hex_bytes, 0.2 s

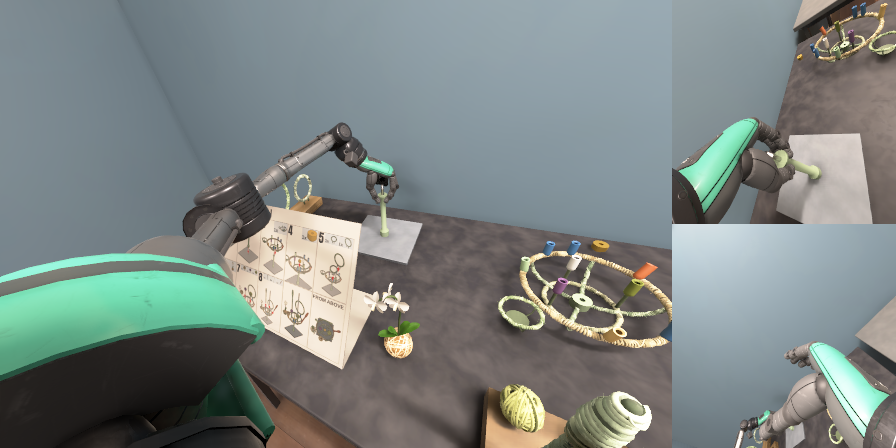R 432 -13 0, -58 -4 81, 81 5 58, 96, tips 15 -12 123, 21 106 124, 4 106 125, -13 107 122, -28 104 102. L 82 366 620, 1 100 0, -99 1 -10, 10, tips 15 -34 124, 23 -56 123, 6 -62 125, -10 -42 56, -22 -42 51. Base. Head 48 28. Camera 521, -9 57 81, 99 15 0

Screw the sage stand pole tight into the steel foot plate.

8008008008008008000008008008008008008008008008008008008008008008007FC7EF8067FE7E141EE0C7FC81C8068037E08058017E1804800800800800800800800800800800800
